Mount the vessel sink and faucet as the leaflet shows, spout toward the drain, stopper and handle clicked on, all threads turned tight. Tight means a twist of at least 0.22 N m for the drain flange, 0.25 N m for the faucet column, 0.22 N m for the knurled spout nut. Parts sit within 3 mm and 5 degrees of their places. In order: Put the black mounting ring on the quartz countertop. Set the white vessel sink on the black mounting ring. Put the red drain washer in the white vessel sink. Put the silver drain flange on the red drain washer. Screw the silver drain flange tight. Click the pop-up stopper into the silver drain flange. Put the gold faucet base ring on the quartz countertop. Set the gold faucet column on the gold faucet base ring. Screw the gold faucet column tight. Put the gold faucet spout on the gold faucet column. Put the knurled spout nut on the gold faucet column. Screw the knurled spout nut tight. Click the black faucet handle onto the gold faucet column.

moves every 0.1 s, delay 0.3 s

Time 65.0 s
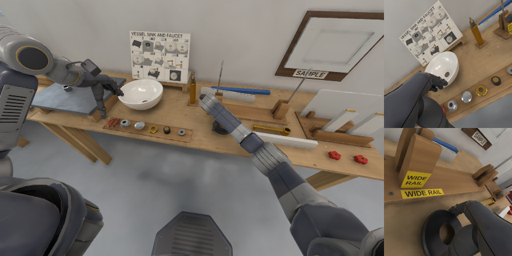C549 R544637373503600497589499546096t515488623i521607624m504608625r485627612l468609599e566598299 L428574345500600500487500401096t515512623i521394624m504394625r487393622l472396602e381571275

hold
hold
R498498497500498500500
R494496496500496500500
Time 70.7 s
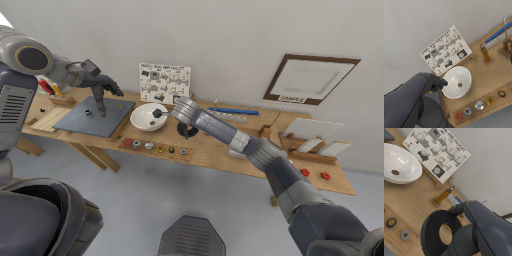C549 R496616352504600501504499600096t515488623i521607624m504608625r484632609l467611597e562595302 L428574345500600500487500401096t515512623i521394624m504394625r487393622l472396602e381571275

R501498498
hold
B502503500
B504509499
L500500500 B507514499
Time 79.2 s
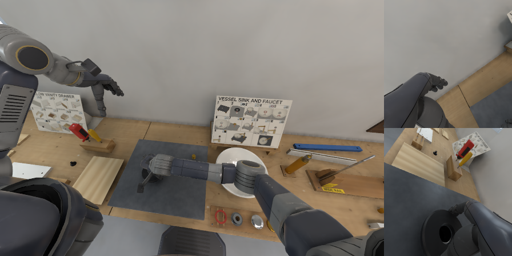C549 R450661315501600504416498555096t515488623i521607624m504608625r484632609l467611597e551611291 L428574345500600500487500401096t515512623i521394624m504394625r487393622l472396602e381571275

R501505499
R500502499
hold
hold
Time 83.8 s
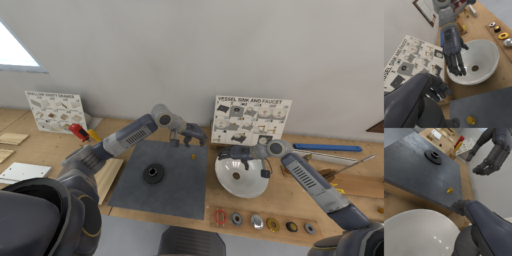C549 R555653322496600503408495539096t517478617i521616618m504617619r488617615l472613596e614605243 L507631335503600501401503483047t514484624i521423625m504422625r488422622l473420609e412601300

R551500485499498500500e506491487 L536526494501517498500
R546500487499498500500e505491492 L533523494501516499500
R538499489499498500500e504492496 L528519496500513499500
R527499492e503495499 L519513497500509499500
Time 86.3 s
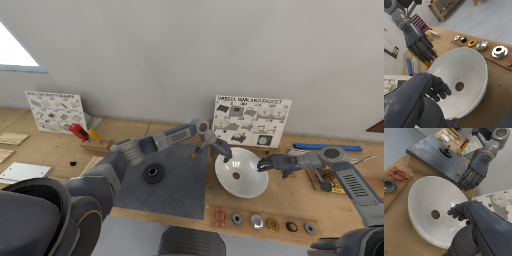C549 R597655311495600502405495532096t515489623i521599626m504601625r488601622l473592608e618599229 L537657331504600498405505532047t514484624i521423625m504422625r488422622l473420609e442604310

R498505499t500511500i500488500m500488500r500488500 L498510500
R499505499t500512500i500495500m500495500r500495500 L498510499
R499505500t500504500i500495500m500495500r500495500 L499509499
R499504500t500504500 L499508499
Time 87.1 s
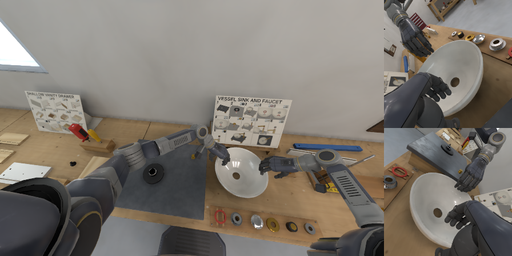C549 R597660311496600502405495532051t515513624i521578625m504579625r488579622l473581609e616601230 L537666331504600498405505532047t514484624i521423625m504422625r488422622l473420609e443608307

R498505499t500501500i500501500m500499500 L499507499e502502499
R498506499t500499500 L499506499
R499510499t500499500 L499504499
R499515499 L499503499
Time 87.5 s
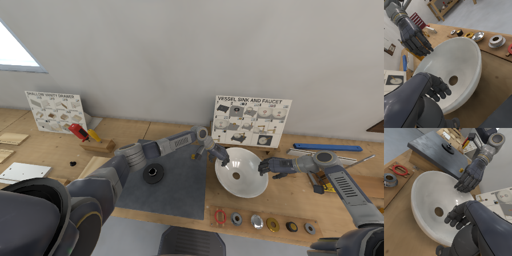C549 R597662311495600502405495532045t515517624i521576626m504578625r488579622l473581609e616602230 L537670332504600499405505532047t514484624i521423625m504422625r488422622l473420609e444608307

R499518500e497504506 L499503499
R499517500e498503506 L499503499
R499512499 L499502499
R499506499
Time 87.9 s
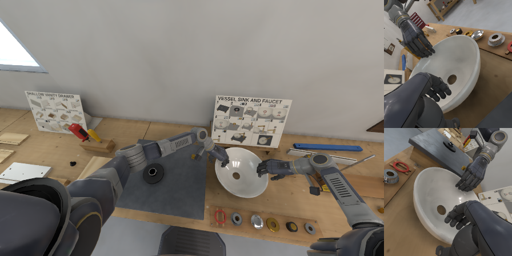C549 R597668311495600502405495532047t515516624i521578626m504578625r488579622l473581609e614604231 L537672332504600499405505532047t514484624i521423625m504422625r488422622l473420609e444609306

R499502499
hold
hold
hold
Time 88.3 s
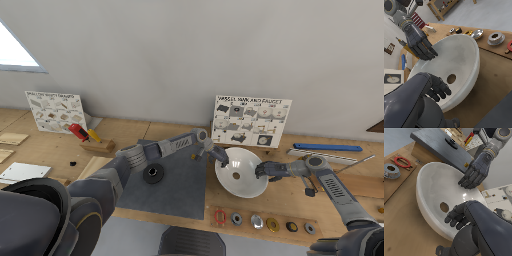C549 R597673311496600502405495532047t515516624i521578626m504578625r488579622l473581609e613606232 L537673331504600498405505532047t514484624i521423625m504422625r488422622l473420609e445609306

Rt500505500i500495500m500495500r500495500l500495500 Lt501495500i500505500m500505500r500505500l500505500
hold
Rt500505500i500495500m500495500r500495500l500495500 Lt500495500i500505500m500505500r500505500l500505500
Rt500504500i500495500m500495500r500495500l500495500 Lt500496500i500505500m500505500r500505500l500505500
Rt500504500i500495500m500495500r500495500l500495500 Lt500496500i500505500m500505500r500505500l500505500
Rt500504500i500494500m500495500r500495500l500495500 Lt500496500i500505500m500505500r500505500l500505500
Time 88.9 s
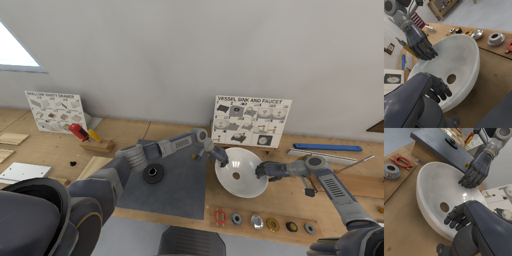C549 R597673311496600502405495532038t515520625i521573626m504573625r488574622l473576609e613606232 L537673331504600499405505532038t515480624i521427625m504426625r488426622l472424609e445609306

Rt500505500i500494500m500495500r500495500l500495500 Lt500496500i500505500m500505500r500505500l500505500
Rt500505500i500494500m500495500r500495500l500495500 Lt500496500i500505500m500505500r500505500l500505500
Rt500505500i500494500m500495500r500495500l500495500 Lt500496500i500505500m500505500r500505500l500505500
Rt500505500i500494500m500495500r500495500l500495500 Lt500496500i500505500m500505500r500505500l500505500
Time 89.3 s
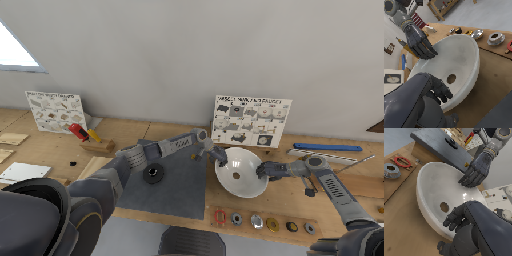C549 R597673311496600502405495532028t515524625i521567626m504567625r488568622l473570609e613606232 L537673331504600499405505532028t515476624i521433625m504432625r488432622l472430609e445609306

Rt500505500i500494500m500495500r500495500l500495500 Lt500495500i500505500m500505500r500505500l500505500
Rt500505500i500494500m500495500r500495500l500495500 Lt500495500i500505500m500505500r500505500l500505500
Rt500505500i500498500m500495500r500495500l500495500 Lt500495500i500505500m500505500r500501500l501500500
Rt500505500m500497500r500495500l500501500 L498500500t500495500i500501500m500506500l501499500
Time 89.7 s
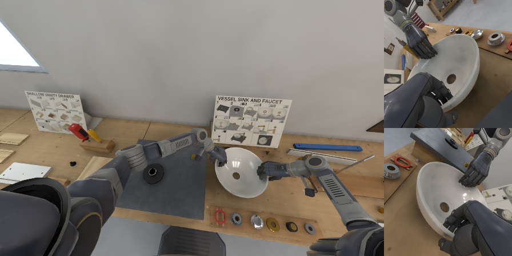C549 R597673311496600502405495532016t515530625i521560626m504562625r488563622l472565609e613606232 L537673331504600499405505532019t515472624i521438625m504438625r488438622l472436609e445609306

Rt500505500i500500499m500500499r500494500l500501500 Lt500495500m500501500
Rt501512496i499491497m500496498r500498499l500498500 Lt500495500m500500499
Rt504534483i498478491m501489495r500493497l500498500 L497501500500500500500t501490497i500508498m500506498r500502499l500501500
Rt508550464i498468483m501483491r501490495l501496499 Lt504468484i499521491m501514494r500505498l500502499
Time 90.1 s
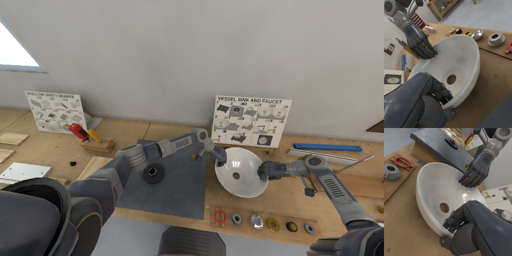C549 R597673311495600502405495532008t515535625i521557626m504557626r488557622l472561609e613606232 L537673331505600498405505532009t515466624i521442626m504442626r488440622l473437610e445609306

Rt510553458i496467480m501482490l501496499 Lt508453466i498531483m501520490r501508497l500504499
Ri494467480 Lt509449459i496534480m501521488r501509497
R500498499t510553458i496466480m501482491 L498499499t509449459m500521488
R500497499 L498497500
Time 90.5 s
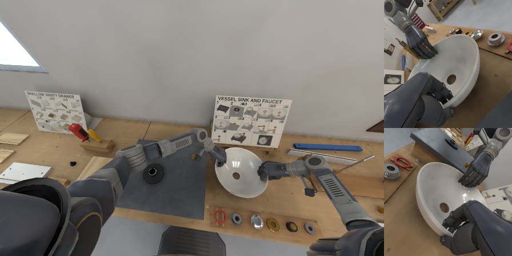C549 R597673311495600502405495532003t516537624i524555626m505556625r487557622l473560609e613606232 L537673331505600498405505532004t516462624i522442626m504442626r487440622l473438609e445609306

R500494499 L498494500l500503499
R500488499 L498488499
R500481499500501499500 L498481499
R500476499 L498475500
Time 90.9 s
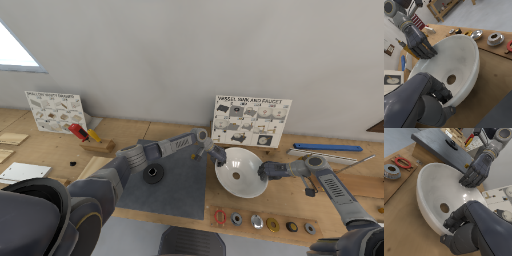C549 R596673311495600502405494531003t515538624i522555626m504556625r488556622l473559609e613606232 L537673331505600498406505533003t516461624i522443625m505443626r488441621l473439609e445609306

R500473498 L498476500
R500478499 L498478500
R500486499 L498484501
L499490501
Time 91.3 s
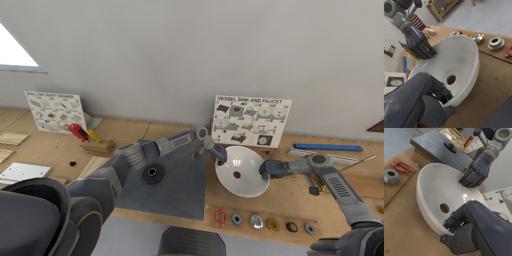C549 R596667310494600501405494531003t515538624i522555626m504556625r488556622l473559609e614604231 L536667331505600498406505533003t516461624i522443625m505443626r488442621l473439609e443608306

hold
Rr501490496l499497499
L498494500i497534480r501508497l501502500
R499493499 L496492500
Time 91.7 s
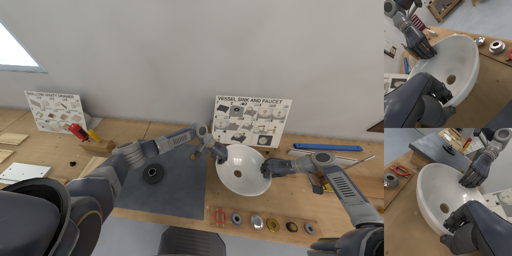C549 R596663310494600501405494531003t515538624i522555626m504556625r488556622l473559609e615603230 L536664331505600498406505533003t516461624i522443625m505443626r488442621l473439609e442607307

R496490498 L493489499
R490484497e503495496 L488484497e489496501
R484478495e503494494 L482478496e482495500
R478473493e503494492 L476472494e477494499
R473469491e503494491 L471468492e473494497
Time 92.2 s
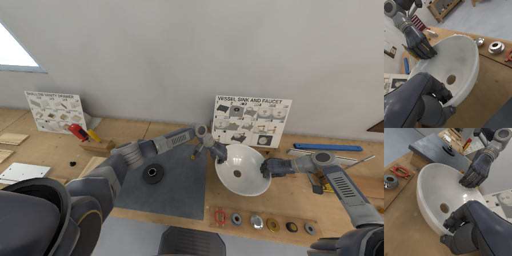C549 R595662310494600501405494531003t515537624i522555626m504556625r487556622l472559609e615603229 L535662330505600498406505533003t516461624i521443626m505443626r488442621l474439609e441607307

R471466490e503493493 L469466492e472494496
R471466491e504493495 L468466492e473493495
R471467491e504492498 L469466492e474492495
R471467491e505492500 L469466493e474491495
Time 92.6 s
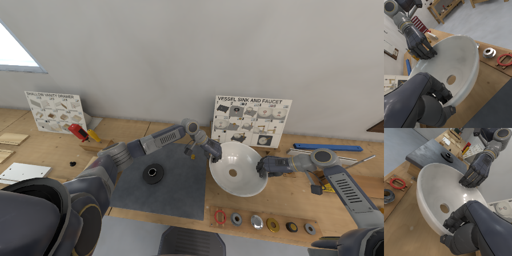C549 R585652307494600502405494530003t515537624i522555626m504556625r487556622l472559609e616601226 L525652328505600498406505533003t516461624i521443626m505443626r488442621l474439609e431606305

R471467491e505492502 L468467492e475491494
R470468491i497466479r502489495l500497500e506492505 L467468492e476491492
R468472492e505493509 L466471493e475491491
R466478494e505496514 L463477495e476493487
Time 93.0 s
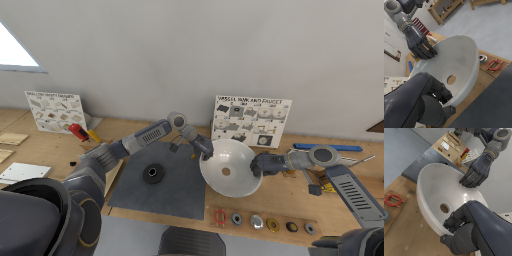C549 R572639304494600502405494531003t515537624i522555626m504556625r487556622l472559609e617599224 L512640324505600498406506533003t516461624i521443626m505443626r488442622l474439609e420604302

R463484496r501490495l500495499e504498518 L461484497e476496483
R461490497e502500523 L458490499e476498480
R460494500e501502529 L457493502e478498479
R460495504e499502535 L457495505e480497480
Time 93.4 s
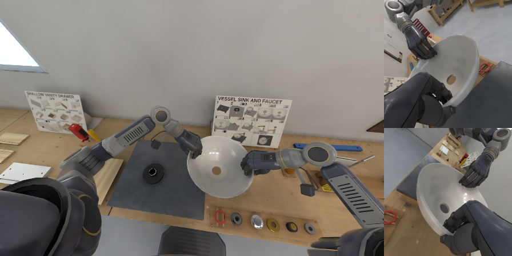C549 R558630302495600502405494531003t515538624i521555626m504556625r488556622l472559610e619597227 L498631322505600498406506533003t516461624i521443626m505443626r488442622l474439609e410601297

R461495508e496501540 L458495509e483494484
R462496512e493501544 L459495513e486493488
R464496516e490500547 L461495517e488492493
R465496519e487499547 L462495520e490490498
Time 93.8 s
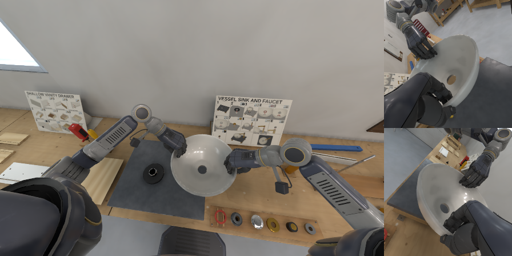C549 R543629303495600502405494530003t515537624i521555626m504556625r488555622l472559610e619598239 L483630323506600498406506533003t516461624i521443626m505443626r488442622l474439609e401601288

R466495521e484497547 L464495523e493489501
R468495523e481495545 L465495525e495488505
R470495525e480494542 L466495526e496486508
R471495526e478493540 L468494527501499501500e498485512
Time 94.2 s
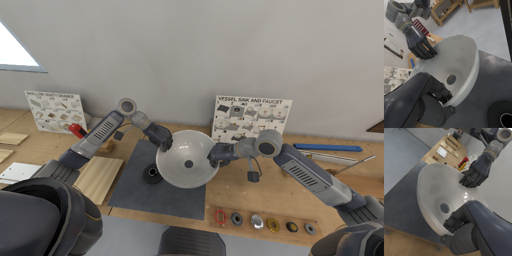C549 R525630311495600501405494530003t515537624i521555626m504556625r488555622l472559610e614599258 L465630331506600498406506533003t516461624i521443626m505443626r488442622l474439609e397599284

R471495527e476492537 L469494528e500484514
R472495527e474491535 L469494528e502484516
R474494526e475490531 L470494527e503484516
R477494523r500491496l501495499e477491526 L473494524e504484516
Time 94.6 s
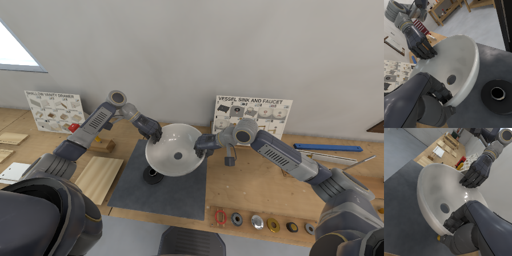C549 R511629322495600501405495530003t515537624i521555626m504556625r488555622l472559610e606598276 L451630343506600497406506533003t516461624i521443626m505443626r488442622l474439609e396594286

R483494517e481492519 L479493518e504486513
R489494510e487494513 L487493511e504490509
R496494505e493495508 L493493505e502493506
R500494501e497496504 L497493501e501495504
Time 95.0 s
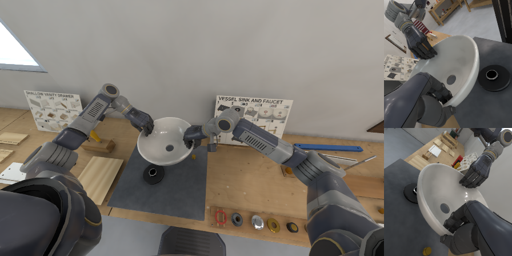C549 R500629333495600501405495530003t515538624i521555626m504556625r488555622l472558610e595595288 L440630354506600497406507533003t516461624i521443626m505443626r488442622l474439609e397588292

Re499497503 Le501496502
hold
hold
B496501500
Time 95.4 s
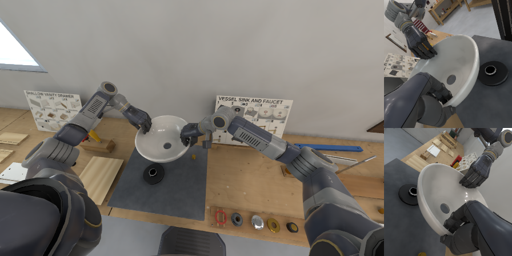C549 R497630336494600502405494530003t515537624i521555626m504555625r487555622l472558610e592594291 L437630356506600498406506533003t516461624i521443626m505443626r488442622l474439609e398587295

B486506500
B471511500
B459516500
B451519500
B450519500
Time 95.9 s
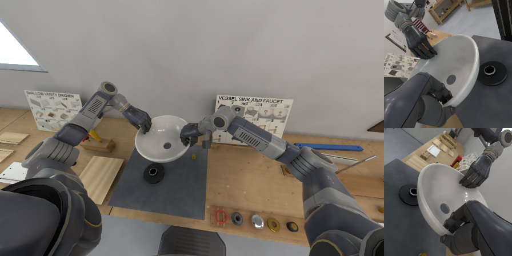C550 R496630335494600501405494530003t515537624i521555626m504555625r487555622l472558610e591594289 L437630356505600497406506533003t516461624i521443626m505443626r488442622l474439609e397586293

B456517500
B466513500
Lt509450461m500521489r500509496l500503499 B480508500
Rt511553458m501483491l500494498
